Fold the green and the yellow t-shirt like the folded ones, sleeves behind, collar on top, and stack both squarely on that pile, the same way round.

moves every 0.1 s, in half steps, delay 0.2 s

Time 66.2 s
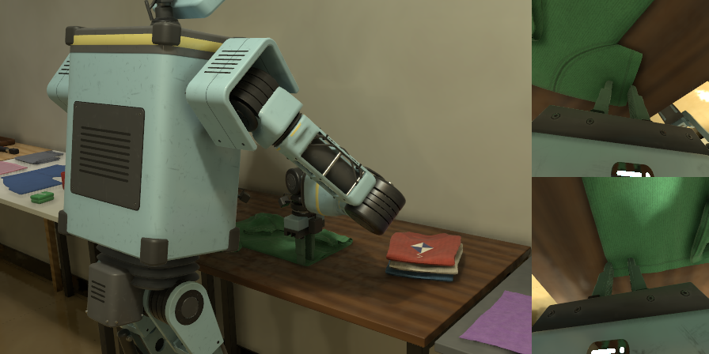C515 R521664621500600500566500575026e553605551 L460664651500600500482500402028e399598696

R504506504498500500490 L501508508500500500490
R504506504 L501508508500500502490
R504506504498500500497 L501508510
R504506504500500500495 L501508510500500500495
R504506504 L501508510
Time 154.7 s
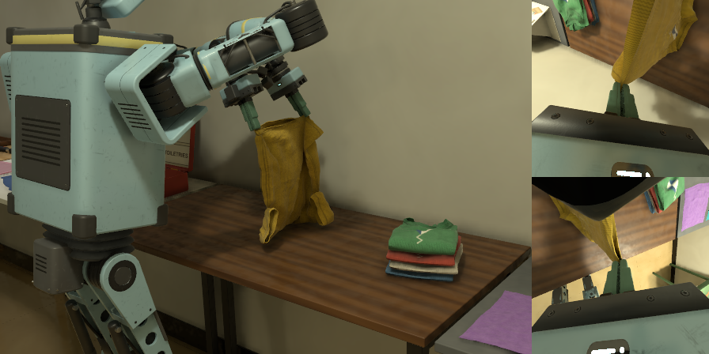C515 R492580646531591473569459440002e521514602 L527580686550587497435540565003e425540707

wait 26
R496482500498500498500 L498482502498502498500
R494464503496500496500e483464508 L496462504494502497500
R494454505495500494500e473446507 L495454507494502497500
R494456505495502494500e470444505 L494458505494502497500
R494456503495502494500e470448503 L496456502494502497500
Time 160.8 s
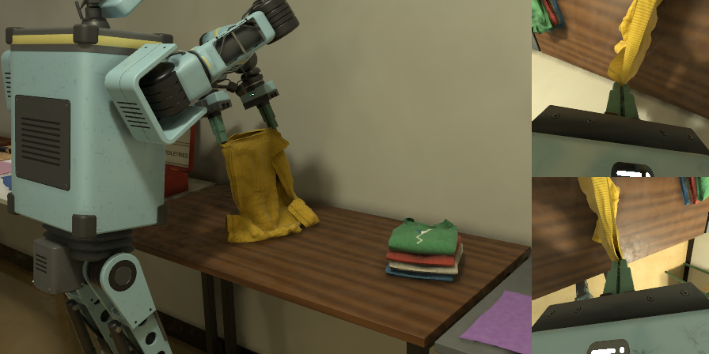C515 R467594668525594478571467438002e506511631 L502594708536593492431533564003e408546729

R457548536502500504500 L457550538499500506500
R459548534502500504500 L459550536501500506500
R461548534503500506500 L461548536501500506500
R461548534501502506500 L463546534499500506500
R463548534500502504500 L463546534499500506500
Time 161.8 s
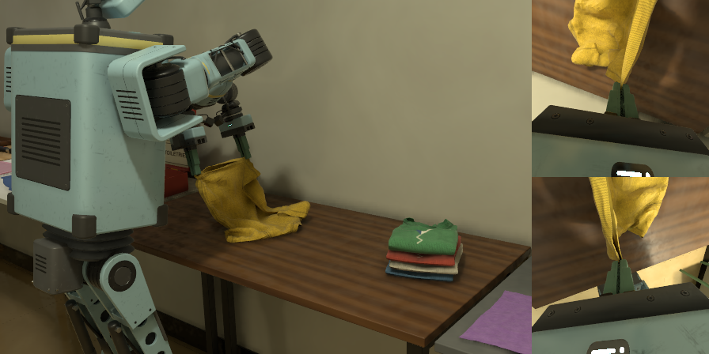C515 R445621688518596479573473437002e490531656 L480620728525596489428526564003e390559742

R480530518 L480532520
R493508507502500502500
hold
L502500498
hold
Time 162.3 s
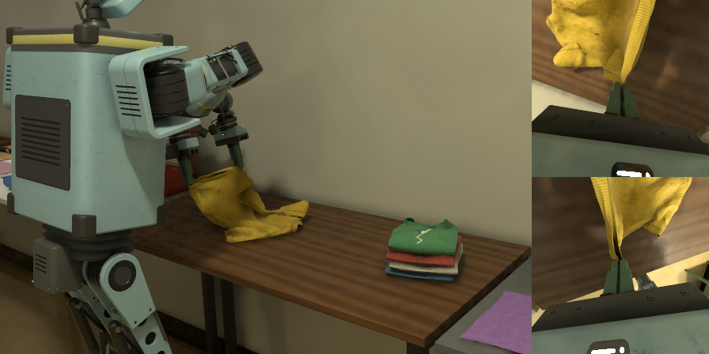C515 R439628693515597480573476436002e483539660 L474628733522597489427524564003e386563743

B500502500
R500500500 B500509500
B500518500
B500524500
B500527500
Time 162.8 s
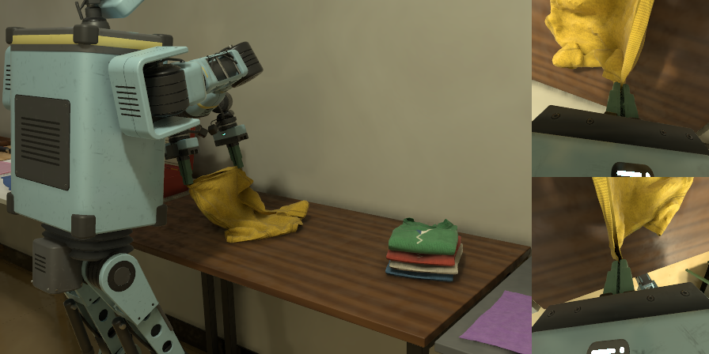C515 R438628694515597481573476436002e482539661 L473628734522597489427524564003e385563744

L498500502 B500525500
B500520500
B500511500
hold
hold
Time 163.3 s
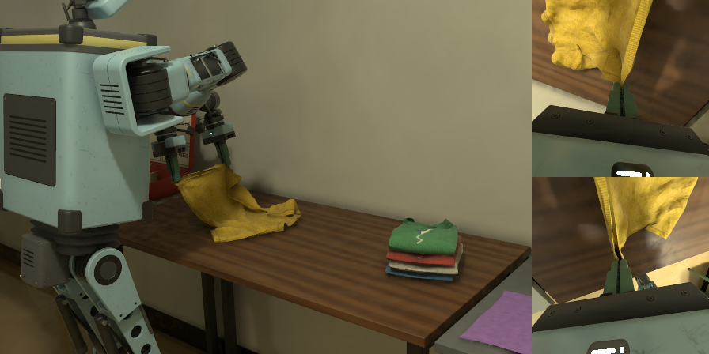C515 R428628703515597480573476436002e473539670 L463628743522597488427524564003e375563752

hold
hold
hold
hold
hold
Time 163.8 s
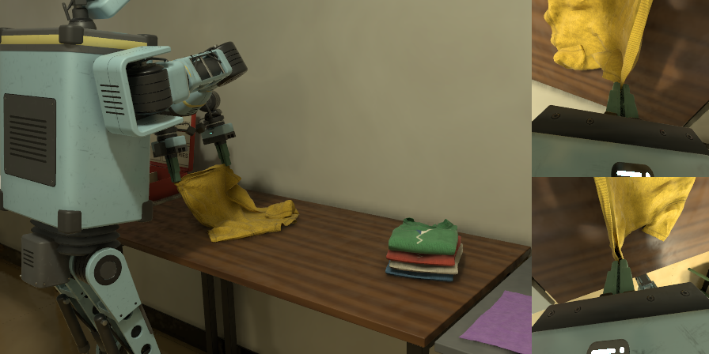C515 R428628702515597480573476436002e472539670 L463628743522597489427524564003e375563753

hold
R500500500 L500500500
hold
Re510520497
Re519546492
Re523562488
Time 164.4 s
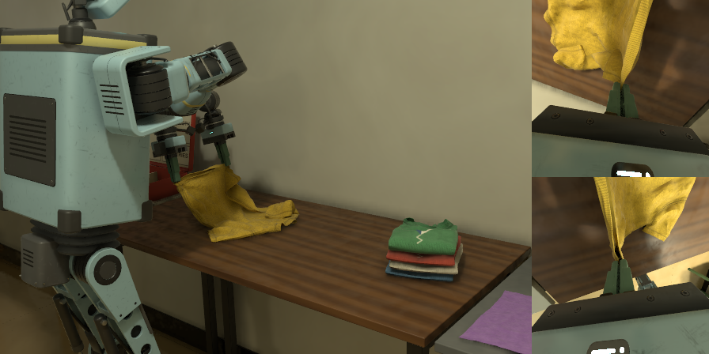C515 R428628703515597480573476436002e472539670 L463628743522597489427524564003e375563753

R500500500e519566486
R498500500e515570485
Re511570485
Re504568483
Re500570482
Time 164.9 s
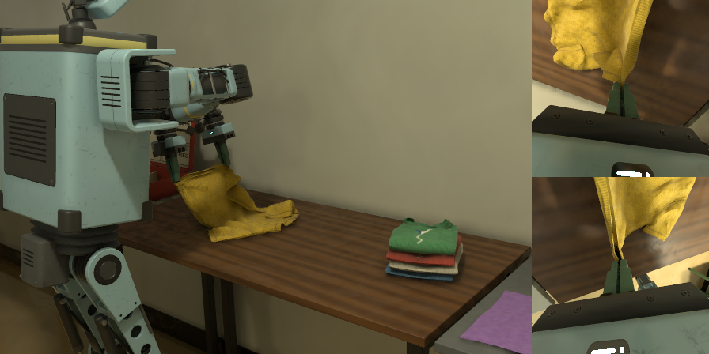C515 R428628703515597480573476436002e477555667 L463628743522597489427524564003e375563753

R498500502e494564484 L500500502
R487516511500500502500e486534499 L489518513500500502500
R476532524502500504500e475508512 L479534528502500504500
R471540533505500506500e469506515 L475540535503500506500
R471542533505500508500 L475542535503500506500
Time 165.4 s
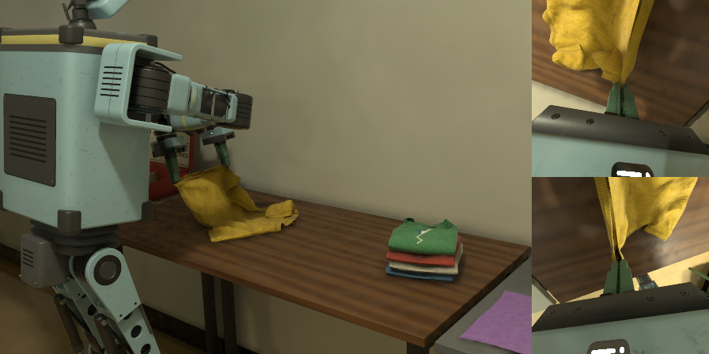C515 R427629703514597480573476436002e476570664 L462629744521597489427524564003e374563753

R475544529503498508500 L479544530505500506500
R478542526503500506500 L483542528505500506500
R480540524503500506500 L484542526503500506500
R482542522503500506500e474530499 L486542523503500506500
R484544520503500506500 L488540523502500504500
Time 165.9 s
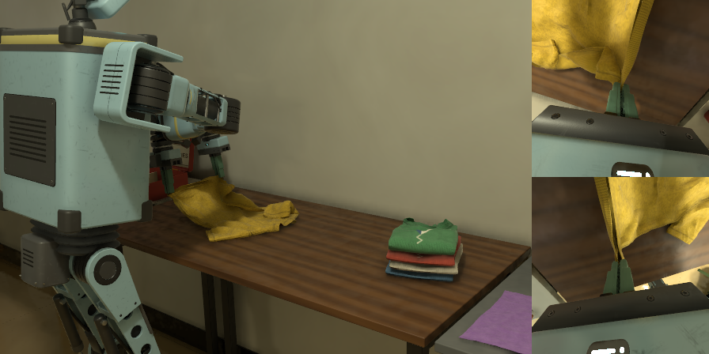C515 R421640712509598482574481436002e468574667 L456640752516598491426518565003e373567753

R484542520503500506500 L488542521502500504500
R486542519503500506500 L488542519503500506500
R488542517501500506500 L492540519503500506500
R492544517501500506500 L494542517502500504500
R491540515503500506500 L495540515502500504500
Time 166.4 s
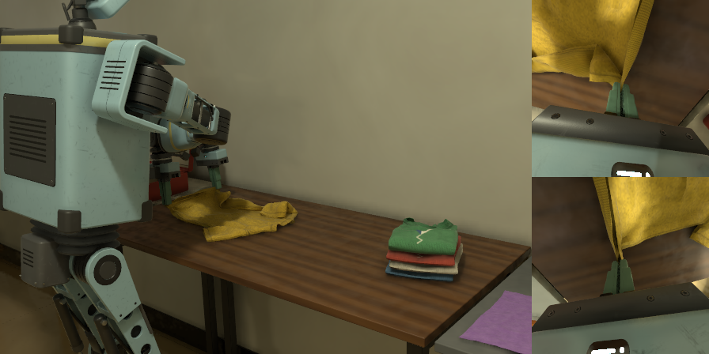C515 R417652717505599484575486435002e460581667 L452652758511599492426513565003e374572750

R495526509 L497526508
hold
hold
hold
hold
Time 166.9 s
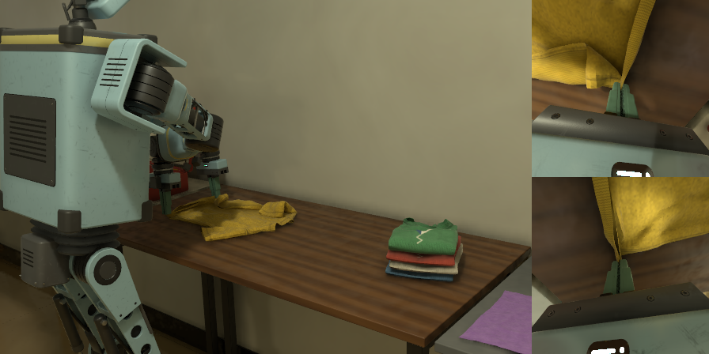C515 R416660720501599485575489435002e456584667 L450660761508599493425510566003e377576747

R494504503502500504510 L496504504498500498510
R493508507505500506520 L491506509495500494521
R493506509505500506500 L489506511493500493500
R495500509505500506505 L487502511493500493503
R493494507507502507500 L485496511
R493486507511502509504 L485488513500500498503
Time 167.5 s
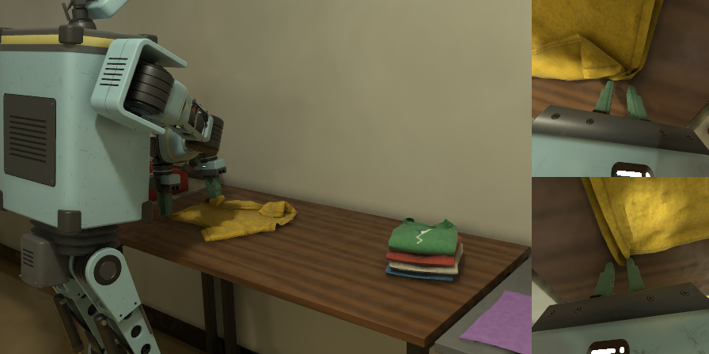C515 R414661722498599488576493435022e456585666 L449661762511599490426515565024e374577748

R492476505513500511500 L487480513500500500500
R492470501511498511500 L487476511500498502500
R497470492509494505500e533486493 L493468509504492502500
R503470486506486499500 L497460506506484501500
R507466473504482498500 L498450504508482501500
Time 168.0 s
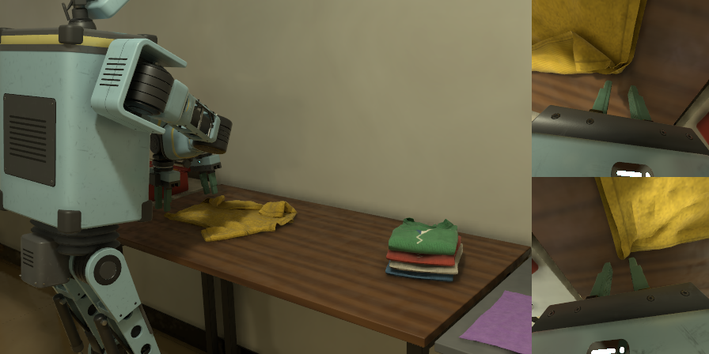C515 R412656723490599497575506435030e462585664 L445657766513599489426517565030e369575752

R510466461504482498500 L498444504508482503500
R515466452506482497500 L501436506510480503500
R517468446504482496500 L502434504510480503500
R520470442504482496500 L502438504508482503500
R522472442504482498500 L502446504508482501500
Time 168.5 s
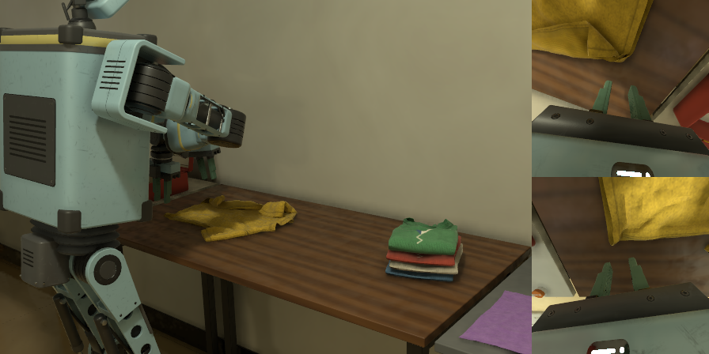C515 R414647715491600502585508447030e473581661 L445643767512599499416511553030e365567756

R524476441504482498500 L502460504508482501500
R525480443504480496500e544480474 L502470504508480503500
R525484443502478496500e540480476 L502482504504480502500
R525488447498476498500e536482474 L504488504500478498500
R527490445498474498500 L504494504500478496500
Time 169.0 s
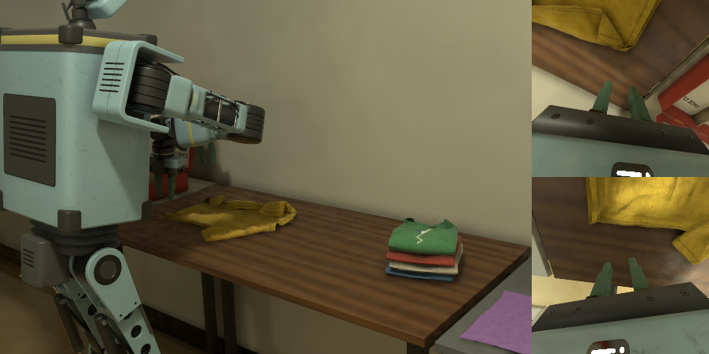C515 R420639699495600505593507463030e486577653 L446630768509599510407505537030e365559758

R531488445498474496500 L504494502500478496500
R532490441498472496500 L504496500498478496500
R534492440498472498500 L506496499498478496500
R538492438498474496500 L506496501500478496500
R540494436498474496500 L506498499500478496500
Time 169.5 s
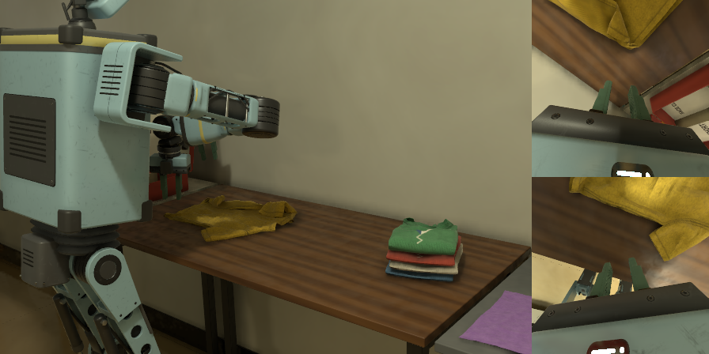C515 R428636683496600503599504487030e496572644 L447627769510599512402508517030e366559757

R540494434498474496500 L506498499498476496500
R542496434498474498500e537474444 L506498499498476496500
R546496431498472498500 L508498499498478496500
R544498435498474496500 L508498497500480496500
R526500459 L504500498500486498500
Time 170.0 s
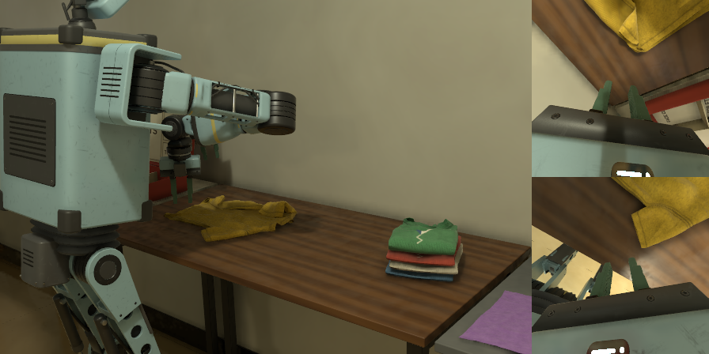C515 R438634666498600501599501512030e507567630 L448627769511599513401512495030e367559757

R509500485498496500500 L500500500
hold
R500500504500500500500
R505500506 L502502498500502500500
R522500524500494500500 L505510487500508502500
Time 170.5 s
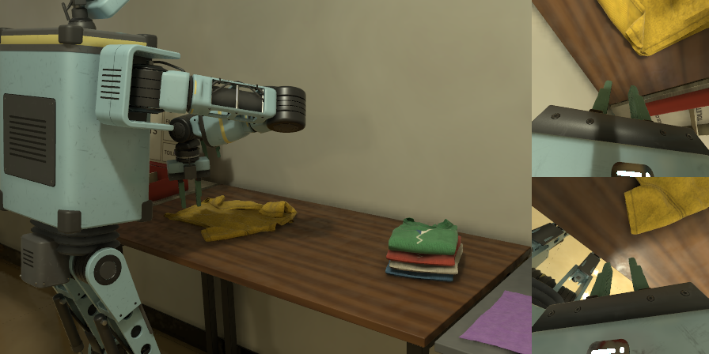C515 R444634657499600500597501524030e511564621 L449626769511598513402513485030e367559757

R543502546500488500500 L508520477498516504500
R554502557500484500500 L509526473498520504500
R554502557500484500500 L509524473498520504500
R552502557500486498500 L508522475498518504500
R550502555500486500500e499482512 L508524475499518506500
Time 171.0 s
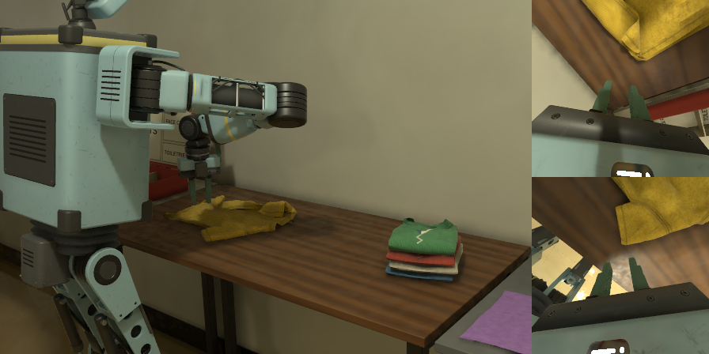C515 R452634665499600500595501531030e512561620 L451630765510599511401511495030e370561756

R550504555500484500500e499484512 L508526477499520506500
R549504553502484500500e497490514 L506522479498520504500
R547504552502484500500e495494515 L506520481498518504500
R545506550500484500500 L504522483498518504500
R543504550500484498500 L505520485498518504500
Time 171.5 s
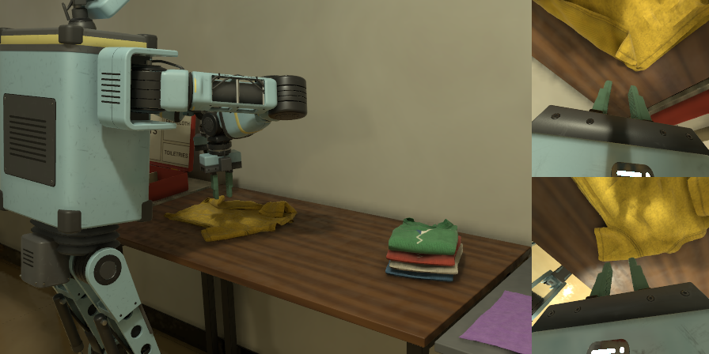C515 R466635680500600500589500545030e512557623 L453636758508599508401506513030e374564753

R543508548500486498500 L503522488496518504500
R541510548500486500500 L503522490498516504500
R541512546500486500500 L503520490500514502500
R539516546502486500500 L503520490500512500500
R539520546502486500500 L503518494500512500500
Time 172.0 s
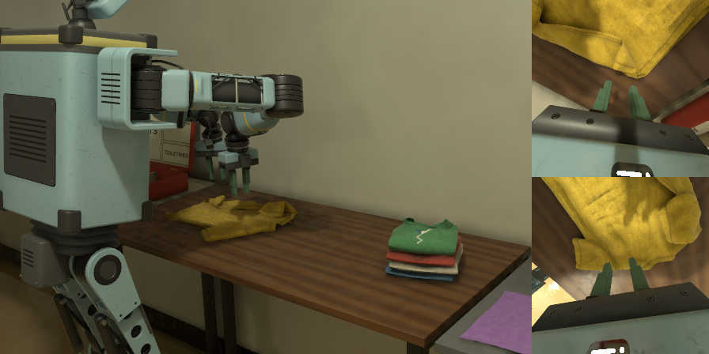C515 R478637693500600500582500557030e510557628 L454642755504600505404503529030e377567751

R536526545500486500500e483510530 L501518494500512502500
R538528543500486500500e481512532 L501518492500512502497
R536532541502486500500e479518532 L503518494500512500497
R534534541502488500500 L502518496500512500500
R534536539500488498500 L502516496500512502500
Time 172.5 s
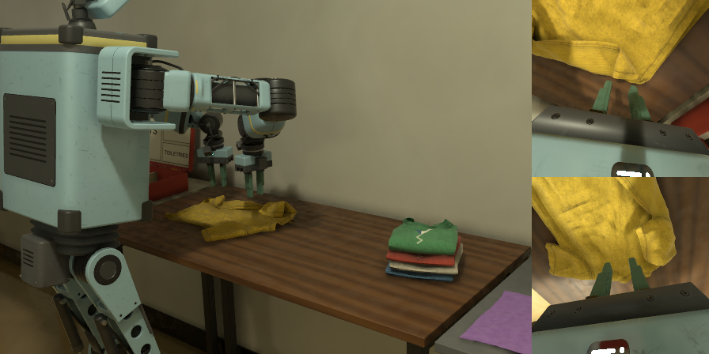C515 R489643706499600500574501568030e505561636 L454647752504600505408502540029e379569749

R530532537500488498500 L500516498500510502500
R518522522502492500500 L500510500500506500500
R507506507502496500500
R502500500
L500500498
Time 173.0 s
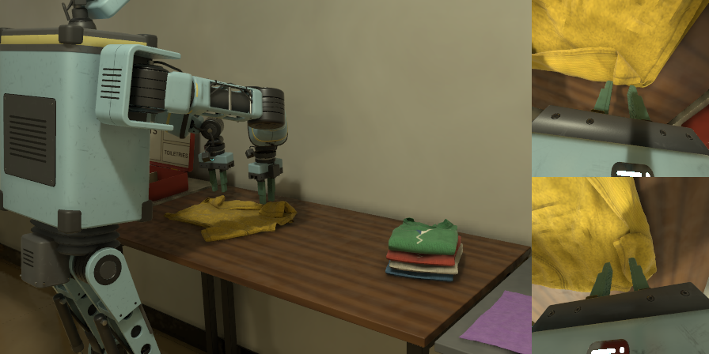C515 R497651715499600500566500575030e499567644 L455652752504600504413501548027e380571747

hold
hold
R498520502 L502516498498494500500
R496540502500500500497 L503534494498490500500
R494548503 L503540494498488502500
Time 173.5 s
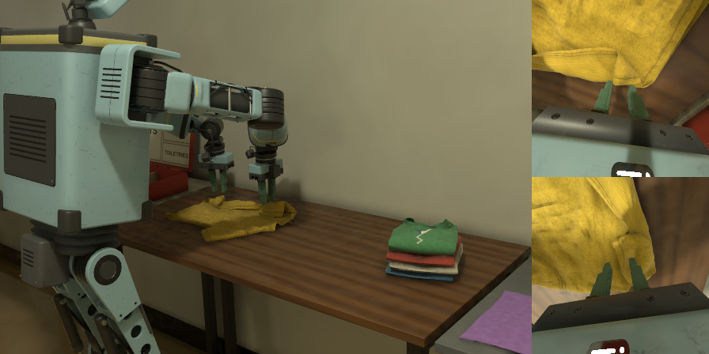C515 R497652715500600500566500575030e499567644 L455652751504600504413501549027e380571747

R499538506 L504532496500488500500
R498526504 L502522496500488500500
R498518502500500500494 L498516498498488500494
R500508502 L498508500
R500504504500500500490 L498504500500498500490
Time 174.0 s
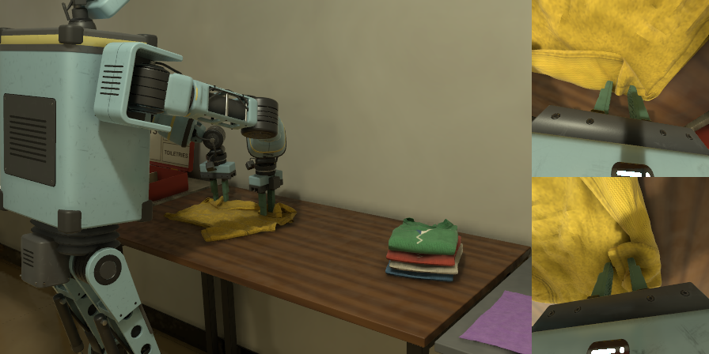C515 R496662716500600500566500575027e494573647 L455660750503600503408501539027e383576744

R502502504500500500490 L496500500
R504502504500500500496 L494500503500500500493
R505500506 L494500505500500500493
R505500506500500500495 L494500503500500500495
R504500504
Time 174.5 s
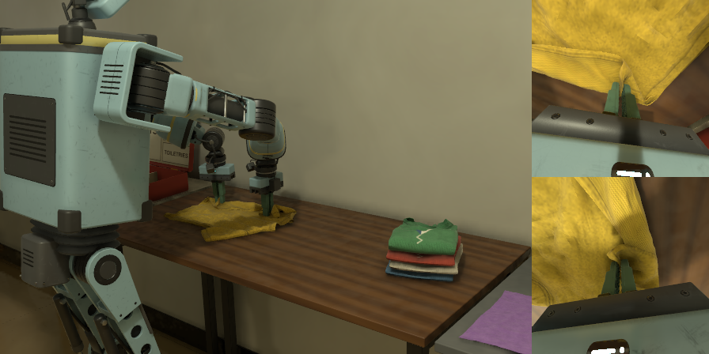C515 R497663717500600500566500575005e493574648 L454661750502600503407501536004e382577744

R502500502 L498500502
hold
hold
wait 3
R500490500502502498500 L496486502500488498500
R500480500504504498500 L495470509502474496500
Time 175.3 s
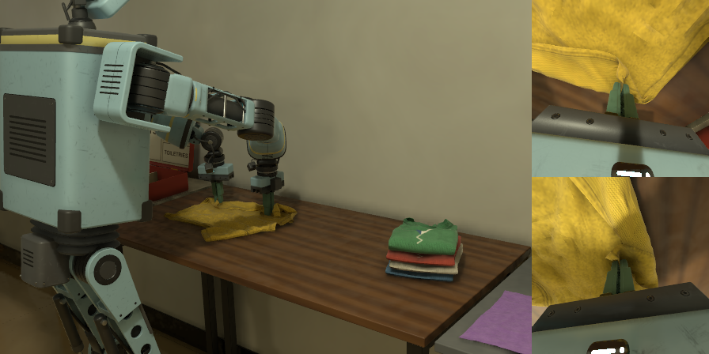C515 R497663718500600500566500576002e492574648 L453661751502600503407501536002e381577744

R500476500504504498500 L495466513502468496500
R498478500504502498500e516478494 L495472513502468496500
R498478500504502498500 L495480515502470496500
R498478500502504498500 L498484516502470496500
R496480502502504498500 L498490516502468496500
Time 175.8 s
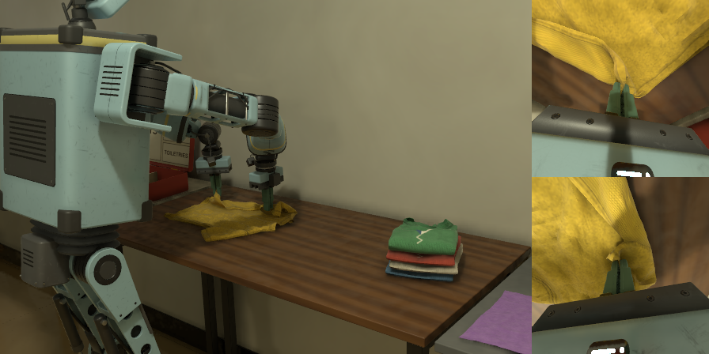C515 R497658718502600503567497574002e495571646 L452655753505600505401504515002e378574748

R498480502504504498500 L498496518501466494500
R498480502504504496500 L500498520501466492500
R496480502504506498500 L500498522501466492500
R496484502504506498500 L502498524501466494500
R496486504504504498500 L503500526499466494500
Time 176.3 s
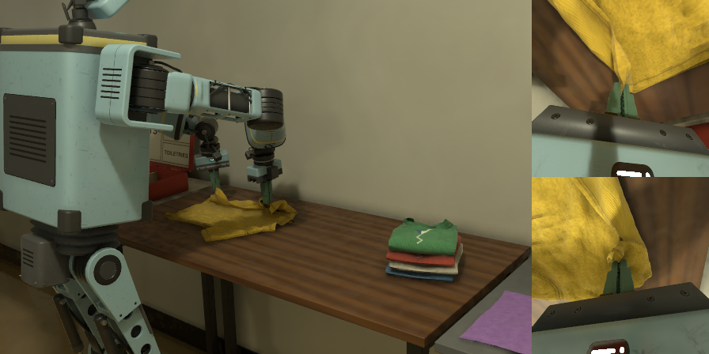C515 R497652718505600506570493571002e498567645 L452652758508599509402509485002e375573750

R496486504504504498500 L506498525501466492500
R496488504504504498500 L506500525501466492500
R494492503504506498500 L506504524499468494500
R494494501504506498500 L508508521499470494500
R494496501504506498500 L510512521499470492500
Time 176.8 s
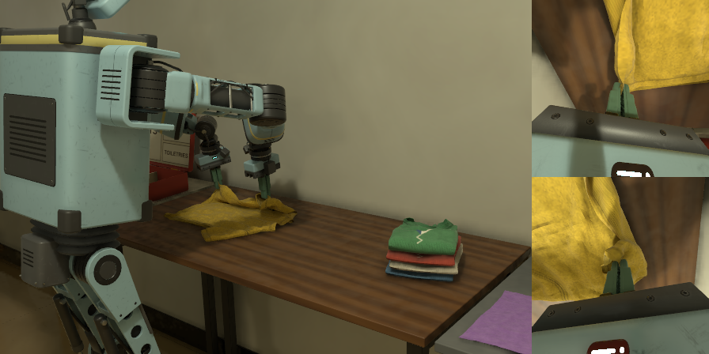C515 R496648719507599509573488568002e500564644 L453652764511599513412516455002e374574750

R494496499504506498500 L510518521499470492500
R492498499504506498500 L510524521499470494500
R492498499504506498500 L510524519499472494500
L507516511498482496500
hold
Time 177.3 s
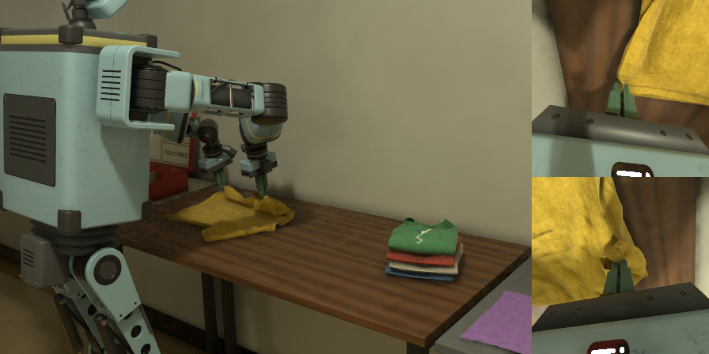C515 R494647719510599512576484563002e501564643 L455656770513598516430520432002e377576747

R500500500502500500500
L500500500
hold
hold
hold
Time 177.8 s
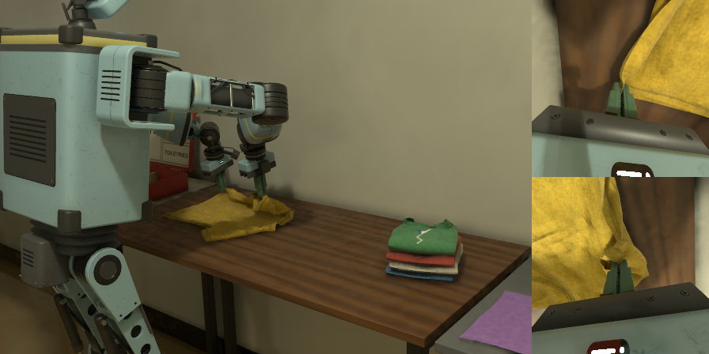C515 R493647719511598514577483561002e501563642 L456658772513598516436521426002e379578745

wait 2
R496500498502504498500 L498496496504500498500
R492502497506508497500 L495492492506500495500
R489502495508510497500 L491492493506500495500
R489504493508512497500 L491494491506500495500
R489506493508512495500 L491496491506500495500
R489508493508510495500 L491498491505500493500
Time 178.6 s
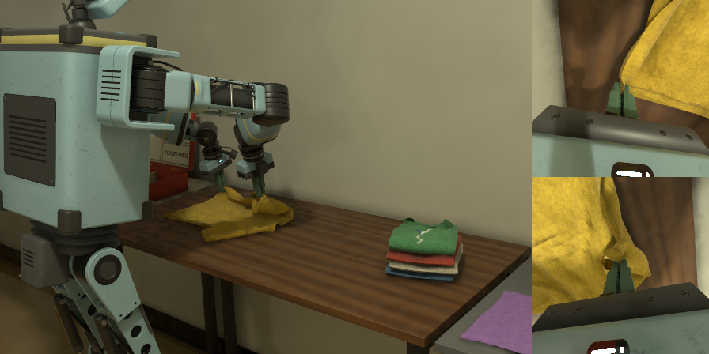C515 R492647718513598516580480557002e502564641 L455657771516597519436525427002e375577748

R489510491508510497500e503500494 L489500491507498493500
R487512489510510497500 L491502489507500493500
R487512489510510495500 L491504487509500493500
R485516489510510495500 L489506487509500491500
R485518491512510495500 L489506489509500491500
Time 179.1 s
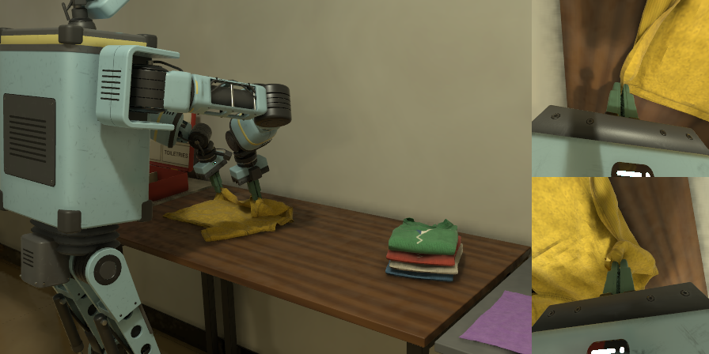C515 R489649716519596522584473547002e503564639 L453656768521594525438533429002e369577750

R487518491512510495500 L489506489509500491500
R489516489510510497500 L491508489507500493500e486502503
R489514491510510497500 L493506491507500493500
R489516493510508497500 L495506492507500493500
R489518493510508497500 L491510491506500495500
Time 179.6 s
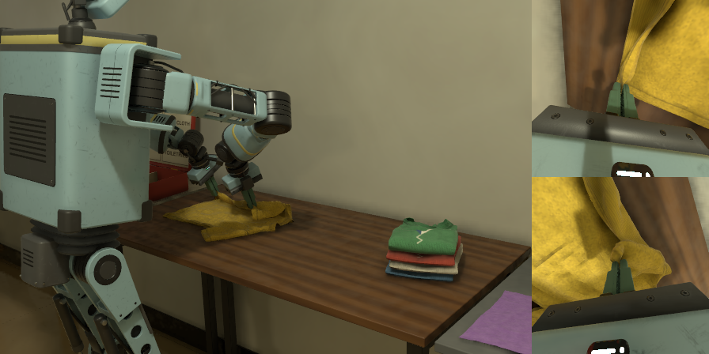C515 R485654713525592529587465536002e503569637 L450658765528590533441543432002e364579752

R491514493510508497500 L491510493508500495500
R493514493510508497500 L493510495508500495500
R496508496 L497506494504500496500
hold
hold
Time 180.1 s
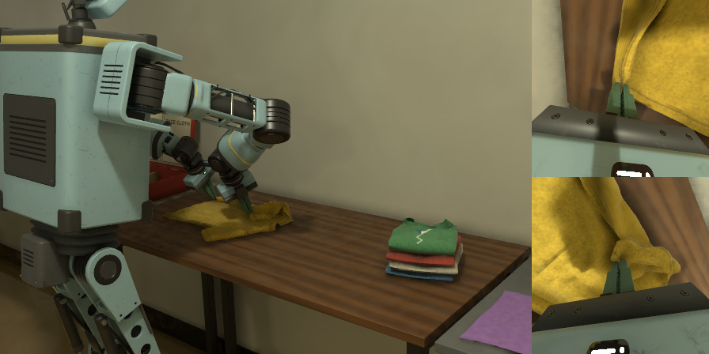C515 R482658711530589535588460525002e502574634 L448660763533586539443551435002e361581752

hold
R498504496502502500500 L498502498
R495506490 L496504496
R493506489504502500500 L495504494
R493504489504504498500e502502498 L495502494
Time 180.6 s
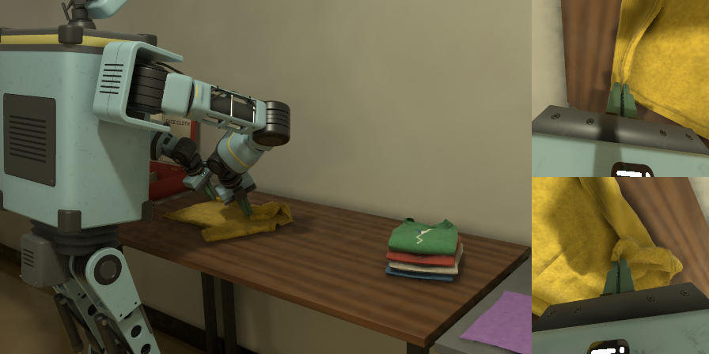C515 R482659711531588536588459524002e502575634 L448661762534586539444552436002e360582752

R491504487 L493502493
R489502489502502500510 L491502491500500500510
R487502491502502500500 L491500491
R487500491502502500518 L489500489500500500516
R485500491500500500500 L489498485
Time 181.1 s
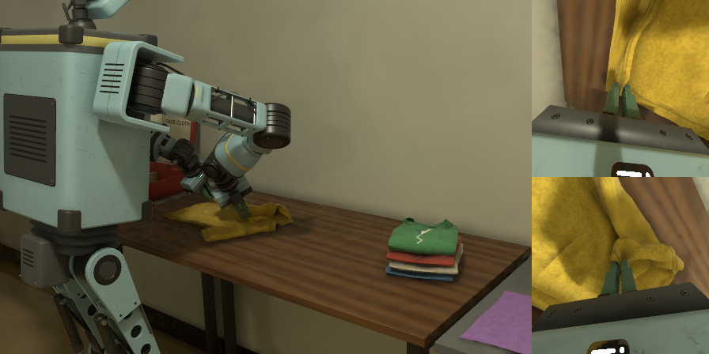C515 R479660708533587538588458521012e502576633 L446661760534586539444552436012e359582752

R483498490 L486496483
R481492486494500505500 L484490481495500507500
R482482480489502511500 L480482480487500511500
R481472474487502513500 L480472476485500513500
R477468468485502513503 L475468468485500513500
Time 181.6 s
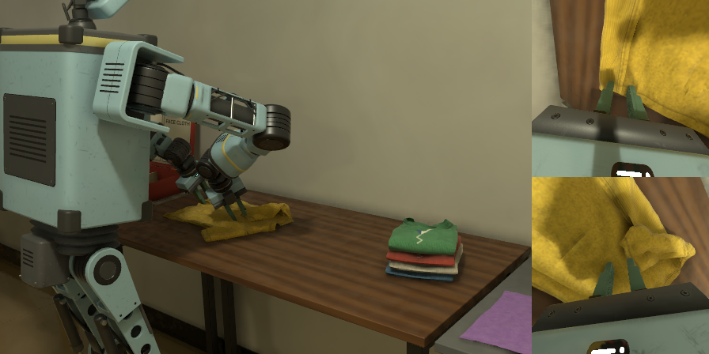C515 R474659704531588535589461521024e502577632 L442659756531588537442548434024e356582753

R475464466485502511500 L473464466485500513500
R474464464487502511500e512474495 L471466467485500513503
R472472463487502513500e510478495 L473474466485500513500
R472482464485502513500 L472482464485500513500
R474492464485502511500 L470492465485500511500
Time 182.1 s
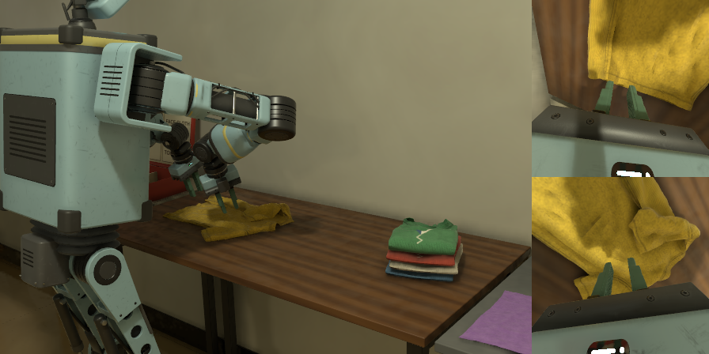C515 R468649696520595524594474523027e505571630 L435651747520595524438531429027e354576756

R474498464487500511500 L469498467487500511500
R472504464487500511500 L468504465487500511500e494496503
R472508464487500511500 L468506463487500511500e496498502
R472514463489500511500 L468510461487500511500e494504499
R472518463489500509500 L466516459489500511500e494510497
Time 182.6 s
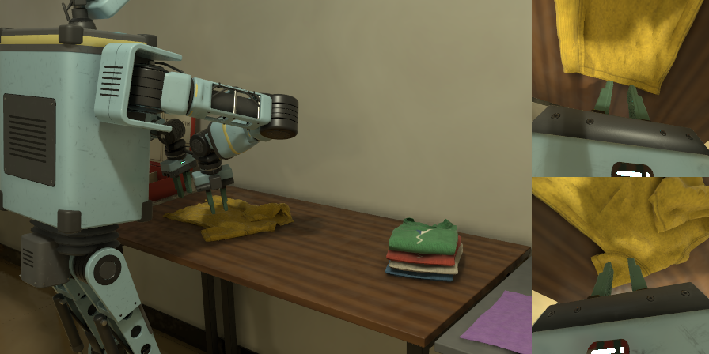C515 R460648686510599511596488525027e507570628 L427649738510599511435515425027e352575757

R472522461487500509500 L466518459489500511500e492510497
R474526462487500509500 L466522461489500509500
R484516477493500507500 L480514476492500505500
R495506492 L493506493496500502500
L500500500
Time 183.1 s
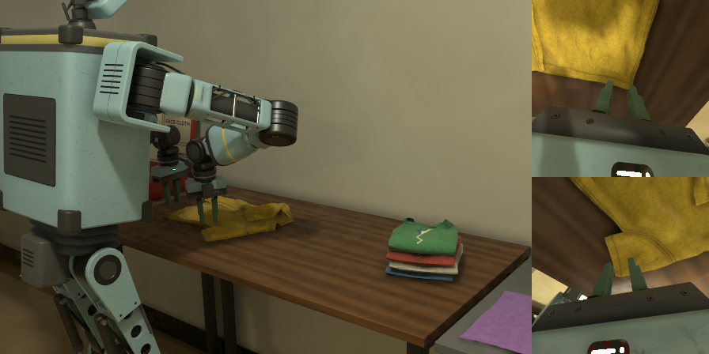C515 R453654676501600500597499526027e506573626 L418654727501600501434501425027e350577756

hold
R500502500 L500502500
R504516500 L498518498
R506532497 L494532497
R506536497 L494536497
R504530500 L498530498
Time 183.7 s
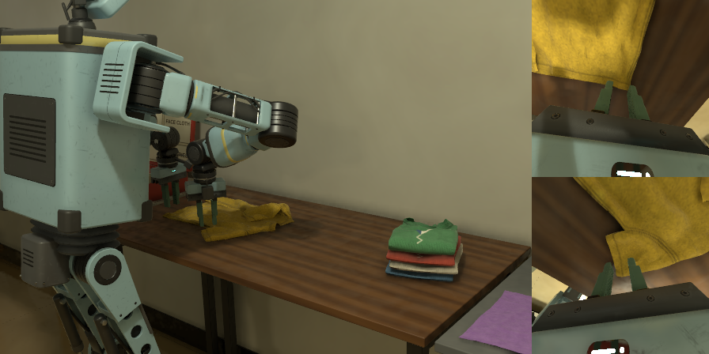C515 R453655676500600500597500526027e506575626 L418655727500600500434500425027e350578756

R502524500 L498526500
R500520500 L498520500
R500514500 L500516500
R500510500 L502512500500500500497
R500508500
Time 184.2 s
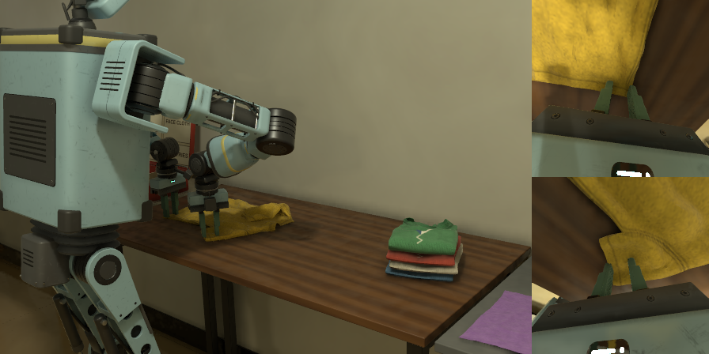C515 R454663675500600500597500526027e504579625 L416663726500600500434500425027e350582754

R500508500500500500490 L500508500500500500493
R502508500500500500490
R504508502500500500490 L500508502500500500492
R508508501 L503508506
R510508503500500500493 L505508508500500500496
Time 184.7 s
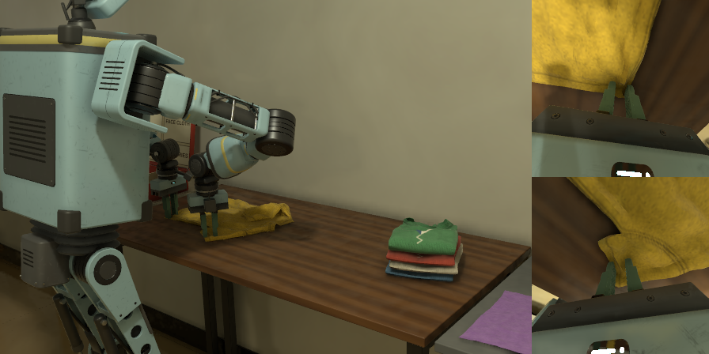C515 R454664675500600500597500526018e504579625 L417664726500600501434501425018e350582753

R512508503500502498493 L507508509
R512508503 L505506510
R512508501500500500500 L505508510
R510508501 L505508508
hold
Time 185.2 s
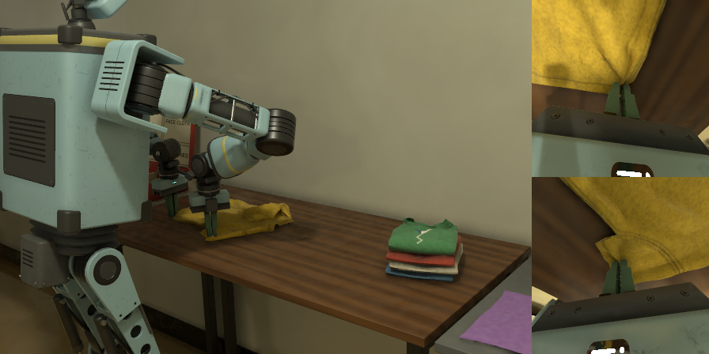C515 R456664676500600500597500525003e505579625 L418664727500600500434501425005e351582753

hold
hold
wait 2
R508490503498494500500e505484508 L502498504498500502500
R511472507496488500500 L502490504496500504500
R511460511498484500495 L505486506494500505495
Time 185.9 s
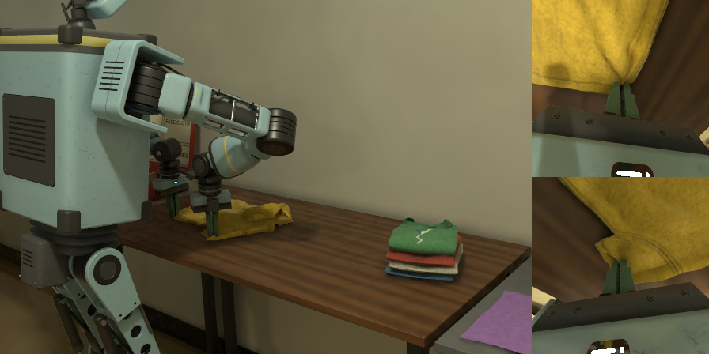C515 R456663676499600500597501526003e505578624 L418664728500600500434500425005e351582753

R509458511498484502500 L504482504494500503500
R511462513498484502500 L504484504494500503500
R511466515498484502500 L505486506494500505500
R516470519496480504500 L505490508495500507500
R518474522495476507500 L507490507493500507500
